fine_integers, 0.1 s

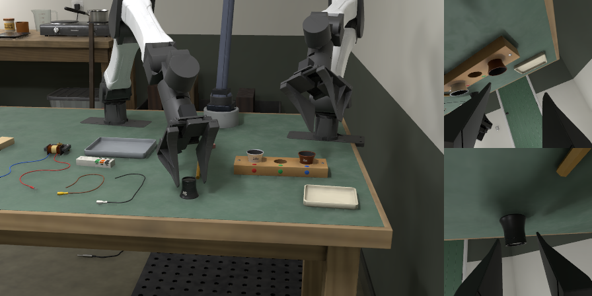R 523 72 34, 57 43 -70, -61 79 -1, 52. L 291 309 104, 77 0 -64, 39 79 47, 75. Camera 1456 371 417, -92 -23 -31, -25 97 0
52260,7158,3448,-7726,22354,3106,5200,29099,30941,10361,7433,21693,3531,7500

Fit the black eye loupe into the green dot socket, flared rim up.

52349,7225,3507,-7723,22345,3103,2690,29102,30944,10369,7430,21691,3532,7500
